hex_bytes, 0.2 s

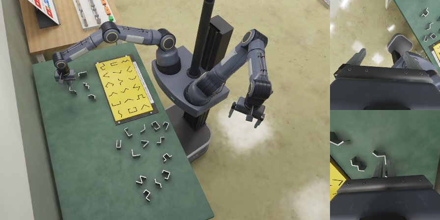R -502 1398 1059, 0 100 0, -99 0 -15, 13. L 413 1070 653, 0 100 0, -91 0 42, 110. Base. Camera 1457, 5 84 54, 100 -6 0

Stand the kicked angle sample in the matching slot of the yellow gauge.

807808850800800800E26800800800800800800000800800800
